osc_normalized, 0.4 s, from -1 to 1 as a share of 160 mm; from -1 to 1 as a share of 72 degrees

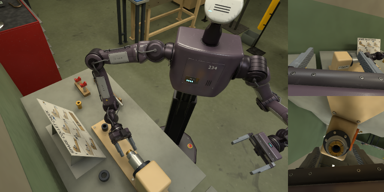R 402 -275 953, 69 67 -26, -71 57 -42, 82. L 438 198 1238, 53 -84 -11, -83 -54 10, 110. Base. Camera 814 -148 1928, -64 -10 -77, -22 98 5

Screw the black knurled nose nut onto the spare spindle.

[-0.100, -0.067, 0.043, -0.028, -0.023, 0.043, -0.48, 0.000, 0.000, 0.000, 0.000, 0.000, 0.000, -1.00, 0.000, 0.000, 0.000]
